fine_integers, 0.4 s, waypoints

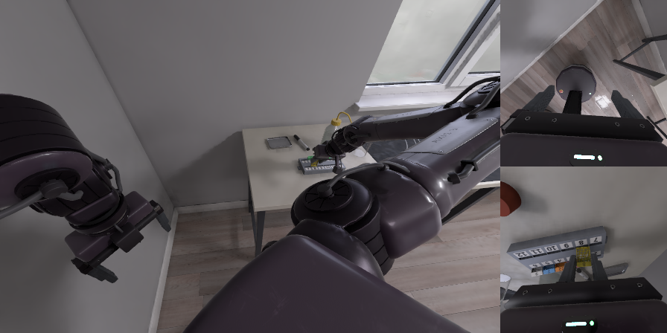R 203 -727 923, 39 -31 -87, 76 64 12, 27. L 369 -63 1086, 0 0 -100, 0 -100 0, 110. Base. Camera 100 -71 1466, 41 -58 -70, -82 -58 0
20331,-72708,92346,11509,23642,-1464,2702,36918,-6339,108637,-31402,-61,-11,11000,0,0,0

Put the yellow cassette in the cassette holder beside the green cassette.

20196,-72840,91885,11355,23344,-1634,1854,36918,-6337,108640,-31391,-61,-5,11000,7,-7,-1
